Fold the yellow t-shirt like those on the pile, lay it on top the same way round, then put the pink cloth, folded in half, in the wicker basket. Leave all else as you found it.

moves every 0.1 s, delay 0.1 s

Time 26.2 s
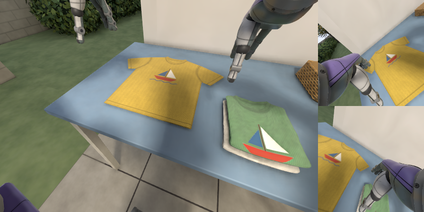C548 R546537316500600500545500589096t515488623i521606624m504606625r487607622e595506251 L459528343500600500455500411096t515512623i521394624m504394625r487393622e395526295 E527547

hold
E491500
E467500
E434499
E399499
E373499
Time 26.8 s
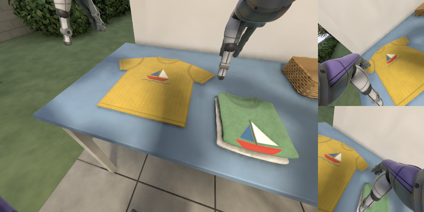C548 R537537320500600500536500593096t515488623i521606624m504606625r487607622e592506260 L447528338500600500464500407096t515512623i521394624m504394625r487393622e389526284 E521547

E359499
E361499
E378499
E408499
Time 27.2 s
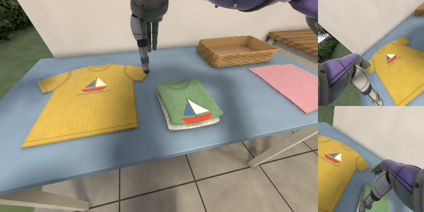C548 R478537324500600500476500597096t515488623i521606624m504606625r487607622e558506307 L395528288500600500524500403096t515512623i521394624m504394625r487393622e378526210 E486547

hold
hold
hold
hold
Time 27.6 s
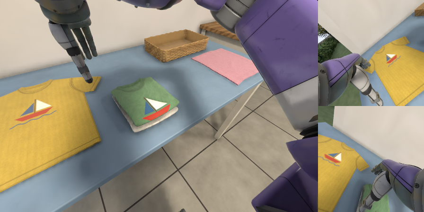C547 R456537316500600500454500589096t515488623i521606624m504606625r487607622e538506318 L384528261500600500546500411096t515512623i521394624m504394625r487393622e386526181 E473547

hold
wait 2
E504503
E523514
E555532
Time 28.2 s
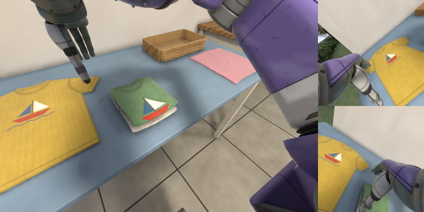C548 R456537316500600500454500589096t515488623i521606624m504606625r487607622e538506318 L384528261500600500546500411096t515512623i521394624m504394625r487393622e386526181 E472547

E589551
E612564
E618567
E603559
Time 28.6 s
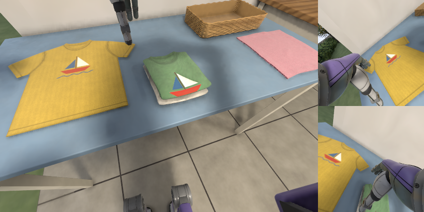C559 R488533329500600500486500599096t515488623i521606624m504606625r487607622e565502303 L401524301500600500514500401096t515512623i521394624m504394625r487393622e377522225 E492559

E570540
hold
hold
hold
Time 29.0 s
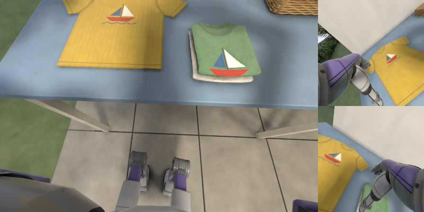C569 R517531331500600500516500599096t515488623i521606624m504606625r487607622e584500284 L426521330500600500484500401096t515512623i521394624m504394625r487393622e380519265 E509568

hold
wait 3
B500502500
B501505499
B503510498
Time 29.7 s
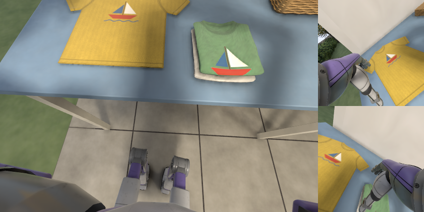C569 R518530331500600500517500599096t515488623i521606624m504606625r487607622e584499283 L427521331500600500483500401096t515512623i521394624m504394625r487393622e380519266 E510569

B504515496
B505519495
B506523495
B508527494
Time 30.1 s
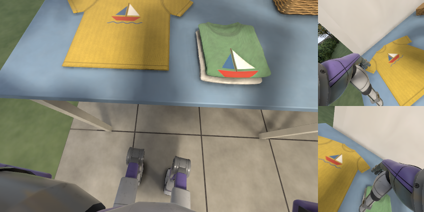C569 R518530331500600500517500599096t515488623i521606624m504606625r487607622e585499283 L427521331500600500483500401096t515512623i521394624m504394625r487393622e381519265 E510569

B509530493
B509532493
B509535492
B510537492
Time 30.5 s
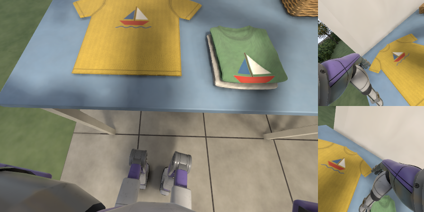C569 R518530331500600500517500599096t515488623i521606624m504606625r487607622e584499283 L427521331500600500483500401096t515512623i521394624m504394625r487393622e380519266 E510569

B511539491
B511539491
B511539491
B511540491
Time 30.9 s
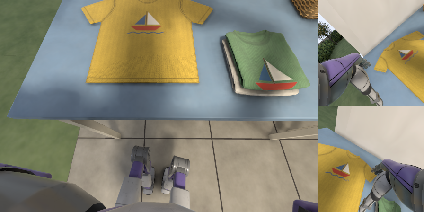C569 R518530331500600500517500599096t515488623i521606624m504606625r487607622e586499283 L427521331500600500483500401096t515512623i521394624m504394625r487393622e382519265 E510569

B511539491
B510537492
B510536492
B509534492
